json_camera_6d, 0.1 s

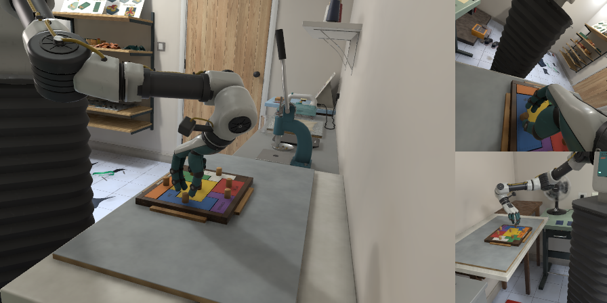R -92 82 724, -12 95 29, -70 -29 65, 22, tips 15 29 124, 24 66 126, 6 65 125, -10 40 62, -22 40 57. Base. Camera 1204, 8 -95 -30
{"arm": {"position": [-0.092, 0.082, 0.724], "rotation": [-0.700, 0.123, -0.704, -0.704, -0.287, 0.650], "gripper": 0.022, "thumb": [0.015, 0.029, 0.124], "index": [0.024, 0.066, 0.126], "middle": [0.006, 0.065, 0.125], "ring": [-0.010, 0.040, 0.062], "little": [-0.022, 0.040, 0.057]}, "base": [0.000, 0.000, 0.000]}

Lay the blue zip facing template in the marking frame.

{"arm": {"position": [-0.082, 0.047, 0.738], "rotation": [-0.769, 0.089, -0.633, -0.627, -0.297, 0.720], "gripper": 0.044, "thumb": [0.015, 0.015, 0.124], "index": [0.024, 0.080, 0.126], "middle": [0.006, 0.079, 0.125], "ring": [-0.010, 0.039, 0.064], "little": [-0.021, 0.039, 0.060]}, "base": [0.000, 0.000, 0.001]}
